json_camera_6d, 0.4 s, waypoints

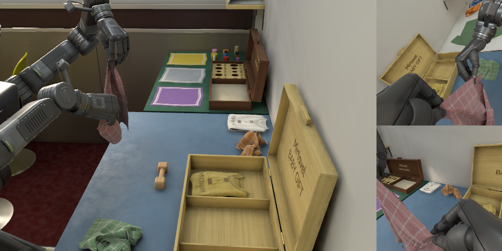R -248 -43 1121, -10 29 95, 98 -15 15, 0, tips 14 43 124, 22 50 125, 5 51 125, -13 47 122, -27 49 109. L -245 -204 1184, 0 93 36, -65 -28 71, 0, tips 14 -45 124, 21 -52 126, 3 -45 125, -13 -47 121, -28 -49 109. Base. Camera 1561, -1 -88 -47
{"right": {"position": [-0.248, -0.043, 1.121], "rotation": [-0.181, -0.947, 0.266, 0.978, -0.145, 0.149], "gripper": 0.000, "thumb": [0.014, 0.043, 0.124], "index": [0.022, 0.050, 0.125], "middle": [0.005, 0.051, 0.125], "ring": [-0.013, 0.047, 0.122], "little": [-0.027, 0.049, 0.109]}, "left": {"position": [-0.245, -0.204, 1.184], "rotation": [-0.759, 0.233, -0.608, -0.651, -0.278, 0.706], "gripper": 0.000, "thumb": [0.014, -0.045, 0.124], "index": [0.021, -0.052, 0.126], "middle": [0.003, -0.045, 0.125], "ring": [-0.013, -0.047, 0.121], "little": [-0.028, -0.049, 0.109]}, "base": [0.000, 0.000, 0.000]}

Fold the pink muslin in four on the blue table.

{"right": {"position": [-0.248, -0.050, 1.103], "rotation": [-0.178, -0.871, 0.457, 0.984, -0.145, 0.108], "gripper": 0.000, "thumb": [0.019, 0.077, 0.107], "index": [0.018, 0.030, 0.116], "middle": [0.005, 0.041, 0.121], "ring": [-0.013, 0.047, 0.122], "little": [-0.028, 0.050, 0.109]}, "left": {"position": [-0.241, -0.196, 1.201], "rotation": [-0.621, 0.280, -0.732, -0.783, -0.205, 0.587], "gripper": 0.000, "thumb": [0.020, -0.075, 0.107], "index": [0.019, -0.030, 0.116], "middle": [0.005, -0.038, 0.121], "ring": [-0.013, -0.047, 0.121], "little": [-0.028, -0.050, 0.109]}, "base": [0.001, 0.000, 0.000]}
